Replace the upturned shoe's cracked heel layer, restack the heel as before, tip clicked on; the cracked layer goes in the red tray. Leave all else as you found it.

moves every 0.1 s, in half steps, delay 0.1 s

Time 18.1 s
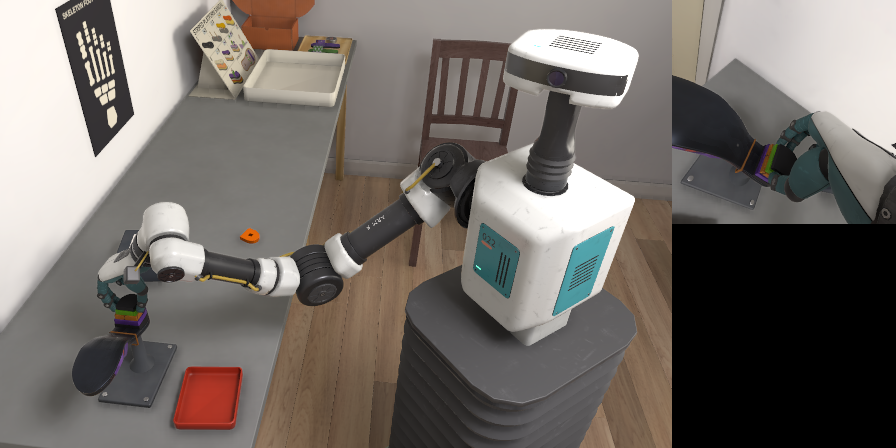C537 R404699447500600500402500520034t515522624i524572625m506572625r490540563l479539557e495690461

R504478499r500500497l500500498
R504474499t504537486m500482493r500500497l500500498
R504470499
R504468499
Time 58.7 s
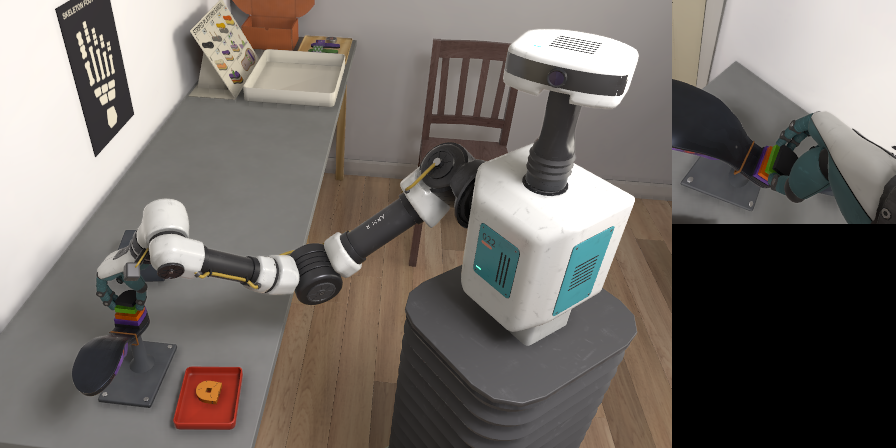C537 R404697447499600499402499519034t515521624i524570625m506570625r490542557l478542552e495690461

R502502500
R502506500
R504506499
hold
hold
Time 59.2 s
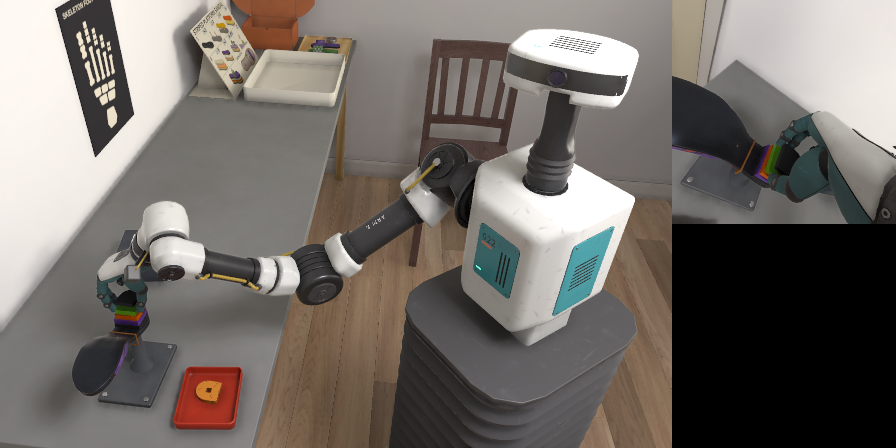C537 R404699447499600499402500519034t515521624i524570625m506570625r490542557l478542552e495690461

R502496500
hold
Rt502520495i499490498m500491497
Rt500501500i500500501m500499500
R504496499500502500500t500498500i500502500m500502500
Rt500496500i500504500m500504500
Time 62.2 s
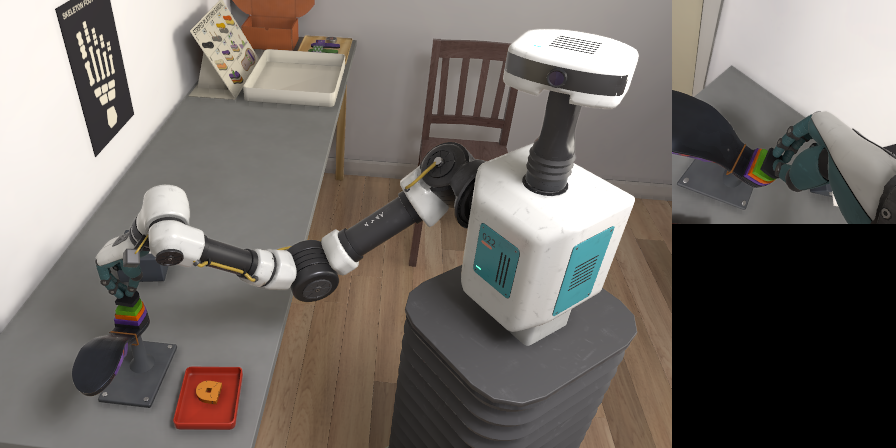C537 R404690449498600500402498519000t516542622i523554624m506554623r490540565l479540558e493688461

R504514499500492500500l500500502
R504514499500490500500
R502520500500492500500t500496501i500502501m500502501
R502526500m500503501
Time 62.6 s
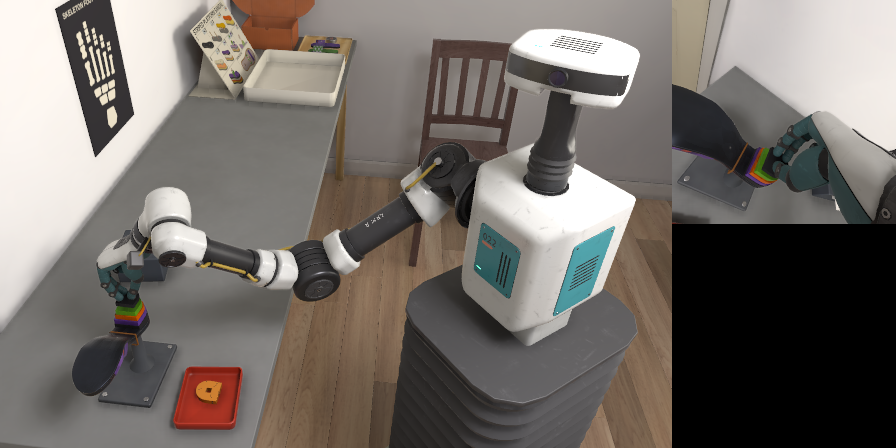C537 R404692449498600500401498515004t515537623i523557625m506557624r490540566l479539560e493689462

R502532500t499495502i501503502
R502538502501500496500i501503501m501505502
Rt499494502i501503501
Rt498494502i501504501m501504503
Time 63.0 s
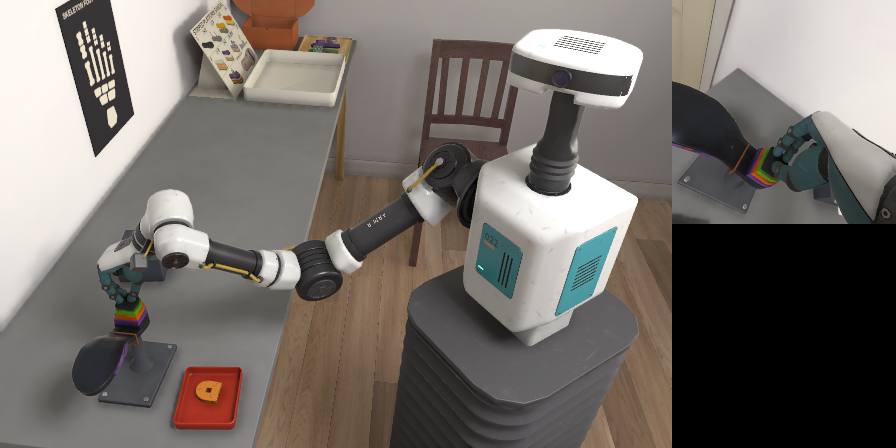C537 R404693448496600500401496513005t516537624i523557625m506557624r490540566l478539560e494690463

Rm500505503
Rt498493502i500504501m500502502
Rt497492502m500502501
R504514499t497479501i500515500m500515501
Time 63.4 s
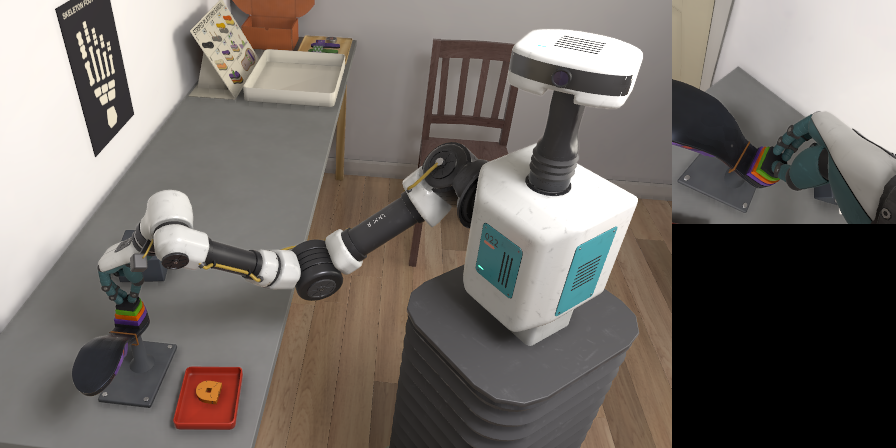C537 R404694449497600499401497514007t516537624i524560626m507559626r490540566l478539560e494690463

R504496499t497467500i500523499m499521500
R504486497t497463499i500526498m499525499
R503484495500502500500t499478498i500511499m500514499
R505486493500504500500t501502499i500499500m500502499
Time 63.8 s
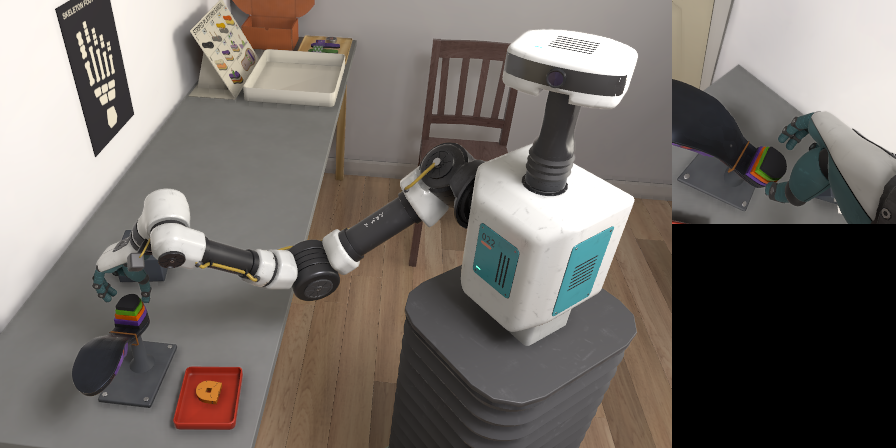C537 R404693449499600500401499514062t513506624i524584625m506582625r490540566l478539560e494689463

R505492495500506500500t501510501i500494501m500496500
R503494493500508500500t501510501m500495501
R501498496500508500500
R501504496500506498500i500499500m500499500
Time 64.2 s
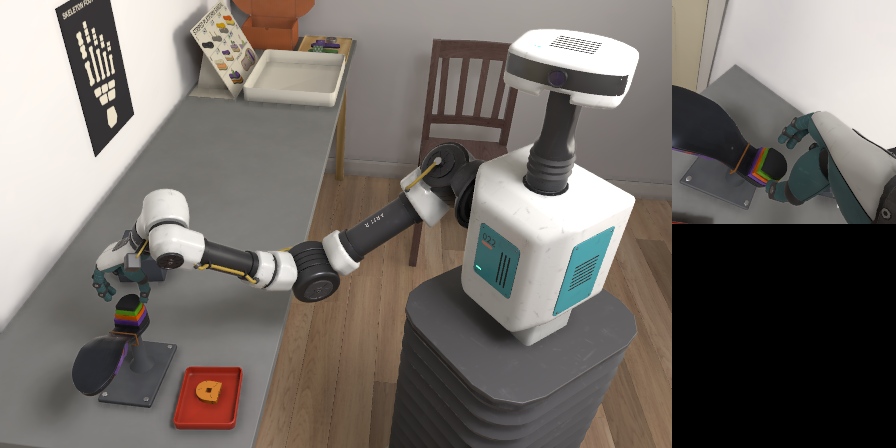C537 R404692448499600500402499518051t514513624i524579625m506580625r490540566l478539560e493688461

R502512500500506498500
R502514500
R504514499
R504508499
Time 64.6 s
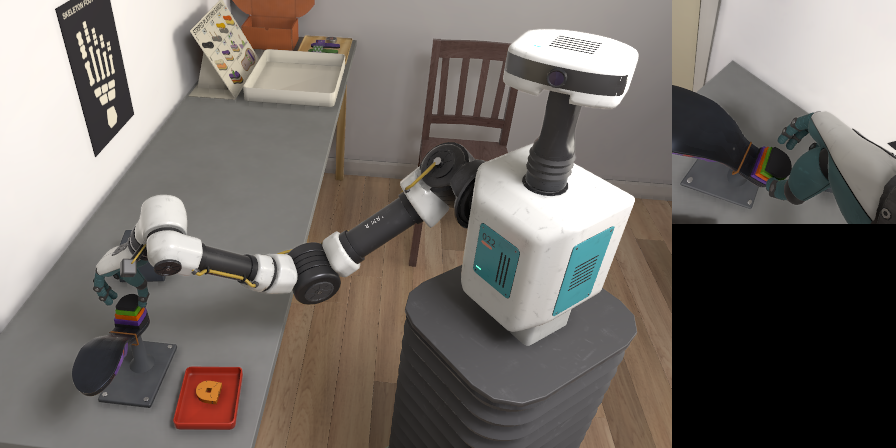C537 R404695448500600500402500521049t515515624i524579625m506579625r490540566l478539560e494688460

hold
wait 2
Rt500504500i500495500m500495500
hold
Rt500504500i500495500m500495500
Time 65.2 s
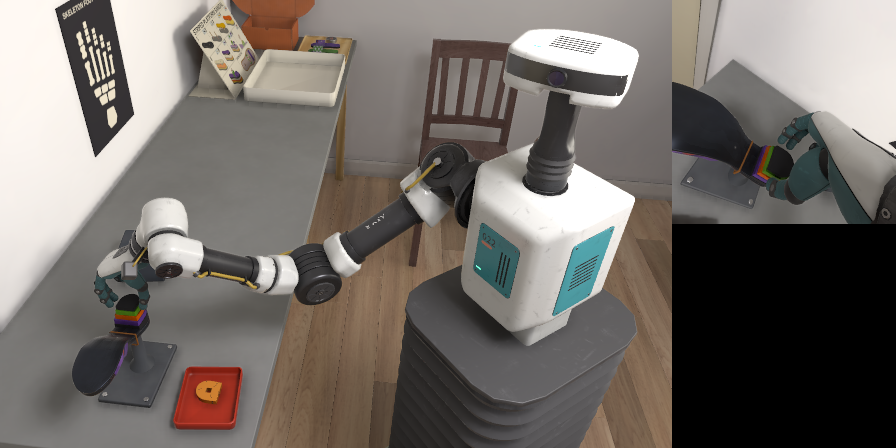C537 R404696448500600500402500521047t515515624i524578625m506578625r490540566l478539560e494689460

Rt500504500i500495500m500495500
Rt500504500i500495500m500495500
Rt500504500i500495500m500495500
Rt500504500i499500500m501500500
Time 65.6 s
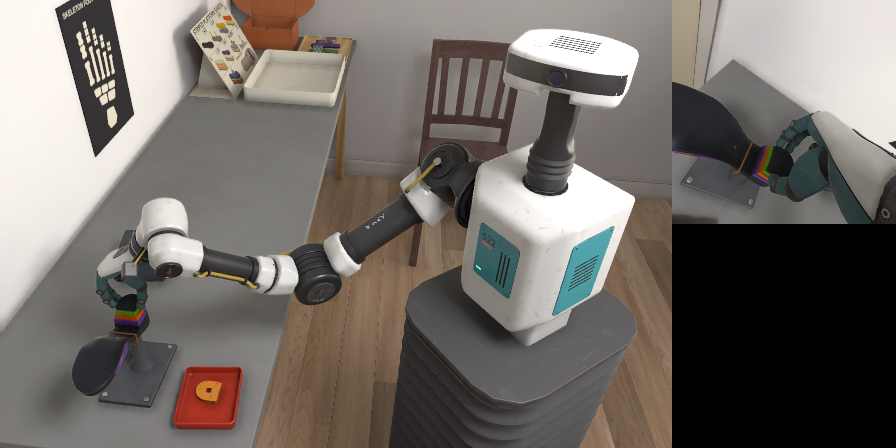C537 R404696448500600500402500521036t515521624i524571625m506571625r490540566l478539560e494689460

Rt500505500i500501500m500501500
Rt500503499i500497499m500498499
Rt501507499i500493499m500494499r500500498l501500498
Rt501510498i499492499m500492498r500500497
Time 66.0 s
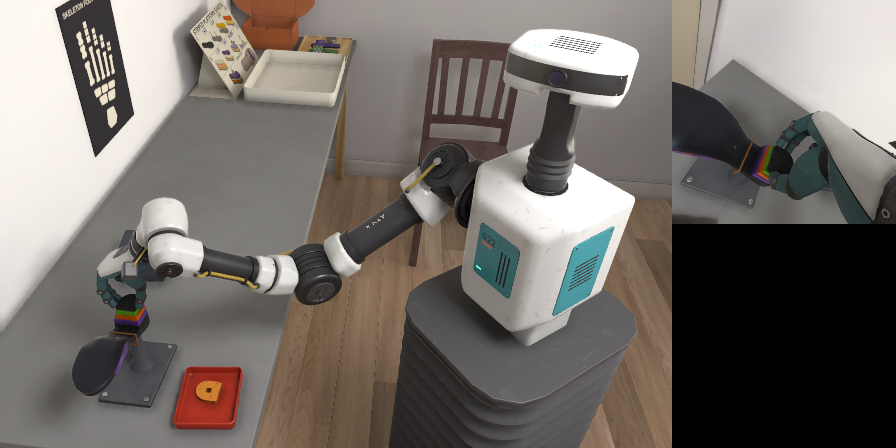C537 R404696448500600500402500521033t515523624i524571625m506571625r490540566l478539560e494689460

Rt501510498l501500497
Rr500500497
R504494499r500500497l500500498
Rr500500497l500500498
Rr500500497l500500498
